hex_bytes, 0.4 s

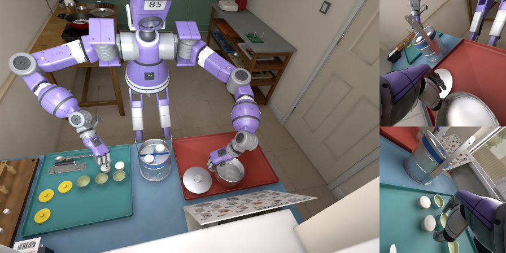R -323 811 489, -8 96 -28, 83 -9 -55, 34, tips 15 13 124, 15 80 125, 6 43 74, -10 40 66. L 213 786 496, 18 98 0, 98 -18 2, 22, tips 15 -28 124, 21 -66 125, 4 -65 125, -12 -66 122. Base. Camera 879, 7 73 68, 99 -10 0

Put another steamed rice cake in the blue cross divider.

8557E7941800800800B2E7FE8348008007D2800800800800800800800800800800800800800C60800800800800800800800800800800800800800800800
